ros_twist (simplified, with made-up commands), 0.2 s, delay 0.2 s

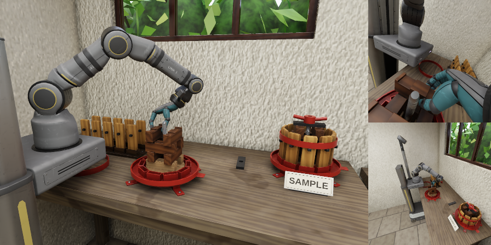R 291 -251 180, -44 -2 -90, 0 100 -2, 22, tips 13 21 104, 21 56 105, 6 56 105. Base. Camera -503 -668 444, 90 35 -26, 37 -93 0

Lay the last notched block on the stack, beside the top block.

twist: {linear: {x: 0.000, y: 0.000, z: 0.000}, angular: {x: 0.00, y: 0.00, z: 0.00}}
gripper: {position: 0.008}
thumb: {thumb_x: -0.022, thumb_y: -0.144, thumb_z: 0.060}
index: {index_x: 0.011, index_y: 0.067, index_z: 0.024}
middle: {middle_x: 0.005, middle_y: 0.064, middle_z: 0.029}
cmd_vel: {linear: {x: 0.000, y: 0.000}, angular: {z: 0.00}}
